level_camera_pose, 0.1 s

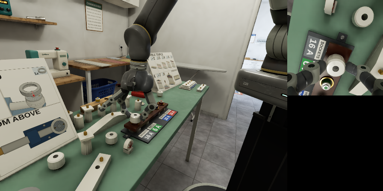R -13 265 507, -1 100 0, -97 -1 26, 34, tips 0 -29 175, 30 126 155, 0 29 177, -30 126 156. Base. Camera 340, 2 34 94, 100 -7 0
R497566377499600500403499526034t500500500i500500500m500500500r500500500 B500500500

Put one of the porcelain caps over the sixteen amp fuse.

R497566377500600500425499566019t500510497m500485496
